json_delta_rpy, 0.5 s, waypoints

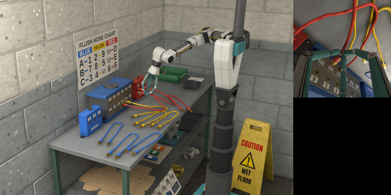R 600 -84 116, 24 21 -95, -46 88 8, 3, tips 0 -11 198, 5 5 197, -2 6 196. Base. Camera -649 1847 1027, 50 -78 -38, -84 -54 1

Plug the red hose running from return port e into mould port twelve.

{"arm": {"position": {"x": 48.1, "y": 18.3, "z": -60.5}, "rotation": {"roll": 4.4, "pitch": -0.9, "yaw": -20.9}, "grip": 0.34, "thumb": {"thumb_x": 0.0, "thumb_y": 36.7, "thumb_z": -17.9}, "index": {"index_x": -41.0, "index_y": -25.7, "index_z": -27.9}, "middle": {"middle_x": 36.5, "middle_y": -26.0, "middle_z": -24.8}}, "base": {"forward": 0.0, "left": -0.2, "turn_left": 0.0}}
